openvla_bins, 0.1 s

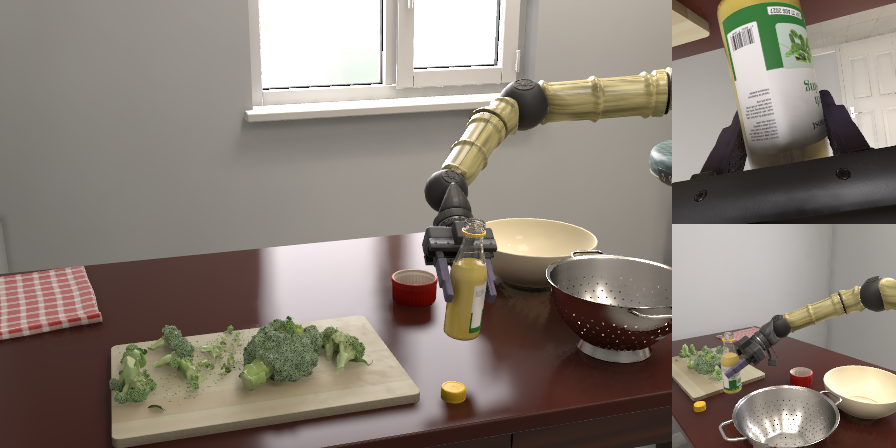R 209 108 1248, 7 74 -67, 99 2 13, 57. Camera 617, -1 -95 -30

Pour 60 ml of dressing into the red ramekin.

120 121 144 132 124 137 110
